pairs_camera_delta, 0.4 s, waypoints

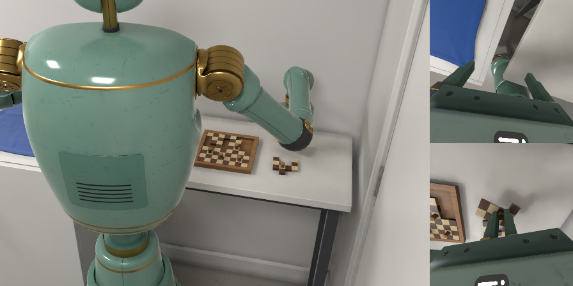R 251 -24 1831, -2 80 60, 99 -8 14, 13. L -413 -24 1785, -3 81 59, 100 4 -1, 110. Base. Camera 1119, 3 -81 -59

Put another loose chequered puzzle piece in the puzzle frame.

R: position x=-48 y=-5 z=+6 rotation rx=+0.7 ry=-28.9 rz=-20.8 grip=-12 | L: position x=+0 y=+0 z=+0
